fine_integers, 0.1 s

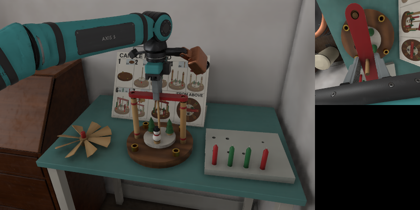R 700 1 1020, 0 0 -100, 87 49 0, 31. Camera 151 -529 1394, 63 61 -48, 68 -73 -4
69979,92,101983,-15839,-27113,71,3139

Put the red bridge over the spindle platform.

70012,13,101264,-15843,-27115,62,0
